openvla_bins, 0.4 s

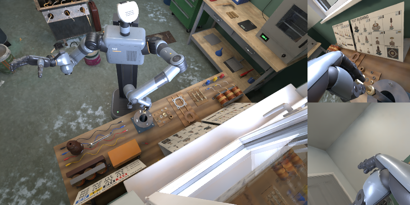R -631 -159 806, -2 79 -61, -83 -35 -43, 96, tips 17 -13 122, 29 106 123, 6 107 125, -18 107 121. L -63 45 1182, -9 49 87, -100 -5 -8, 2, tips 17 -36 123, 24 -56 125, 6 -53 124, -14 -43 56. Base. Camera 1344, 12 -46 -88

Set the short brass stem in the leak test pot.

128 128 128 128 128 128 255 128 128 128 128 128 128 128 128 128 128 128 128 128 131 132 129 129 127 0 129 128 128 128 128 128 128 128 128 128 128 128 128 128 128
